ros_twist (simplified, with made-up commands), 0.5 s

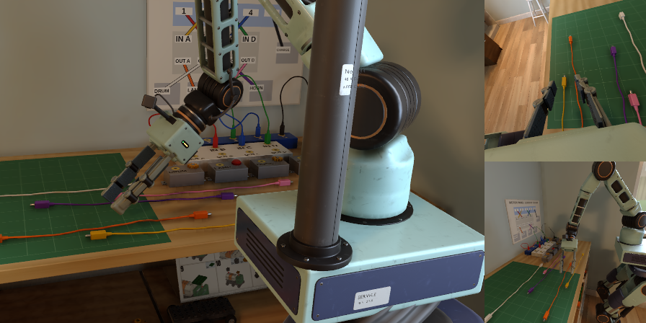R 380 284 74, -10 72 -68, 99 14 0, 46. Base. Camera -597 453 501, 87 -37 -34, -37 -93 6

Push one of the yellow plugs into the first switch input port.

twist: {linear: {x: -0.006, y: 0.009, z: -0.009}, angular: {x: 0.00, y: 0.00, z: -0.03}}
gripper: {position: 0.046}
cmd_vel: {linear: {x: 0.000, y: 0.000}, angular: {z: 0.000}}
